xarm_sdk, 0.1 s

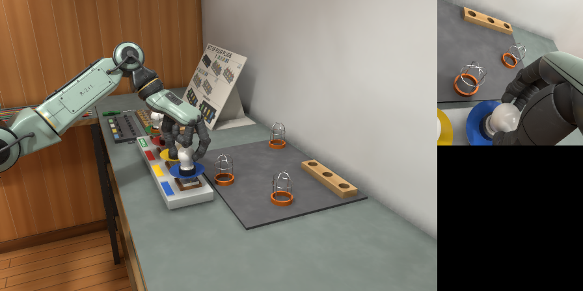R 478 110 126, 0 0 -100, 89 -45 0, 42, tips 19 26 149, 31 86 150, 8 86 150, -14 51 68. Base. Camera 419 -762 512, 15 91 -39, 98 -17 -3
arm.set_servo_cartesian([477.7, 109.9, 126.0, -179.8, 0.1, 63.2])
arm.set_gripper_position(307)
arm.move_thumb(18.9, 25.7, 148.5)
arm.move_index(31.0, 86.3, 149.9)
arm.move_middle(7.6, 86.3, 149.8)
arm.move_ring(-13.6, 50.5, 68.4)
base.move(0.0, 0.0, 0.0)

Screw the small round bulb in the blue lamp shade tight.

arm.set_servo_cartesian([478.1, 110.1, 126.8, -180.0, -0.2, 80.0])
arm.set_gripper_position(347)
arm.move_thumb(18.9, 22.8, 148.5)
arm.move_index(30.9, 88.7, 149.9)
arm.move_middle(7.6, 88.6, 149.9)
arm.move_ring(-13.6, 50.7, 68.0)
base.move(0.0, -0.1, 0.0)
